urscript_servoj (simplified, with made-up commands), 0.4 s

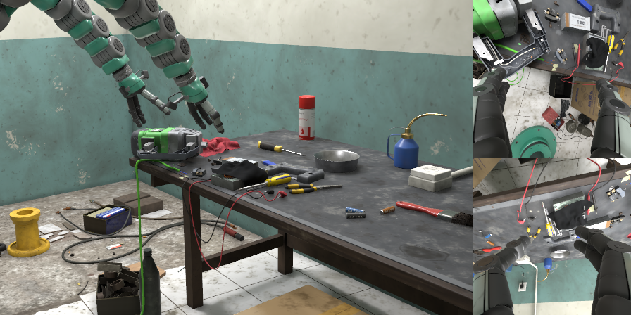R joints -26 17 9 18 -35 11 -48, 826 -53 207, 49 -4 -87, 13 99 2, 66, tips 0 -42 145, 12 41 147, -12 41 147. L joints 7 16 4 20 32 10 64, 807 247 192, 46 -25 -85, 12 -93 34, 126, tips 0 76 145, 12 -74 147, -12 -74 147. Camera -92 -1377 530, 58 77 -25, 80 -61 -1
right: servoj([-0.4476, 0.2907, 0.1528, 0.3074, -0.6047, 0.1934, -0.8362])
right: rq_move(121)
right: set_thumb([0.000, -0.042, 0.145])
right: set_index([0.012, 0.041, 0.147])
right: set_middle([-0.012, 0.041, 0.147])
left: servoj([0.1140, 0.2801, 0.0677, 0.3497, 0.5503, 0.1794, 1.1158])
left: rq_move(0)
left: set_thumb([0.000, 0.076, 0.145])
left: set_index([0.012, -0.074, 0.147])
left: set_middle([-0.012, -0.074, 0.147])

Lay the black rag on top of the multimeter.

right: servoj([-0.4268, 0.2782, 0.1500, 0.3210, -0.6149, 0.1919, -0.8310])
right: rq_move(120)
right: set_thumb([0.000, -0.042, 0.146])
left: servoj([0.1134, 0.2797, 0.0676, 0.3502, 0.5505, 0.1785, 1.1157])
left: rq_move(1)
left: set_index([0.012, -0.075, 0.146])
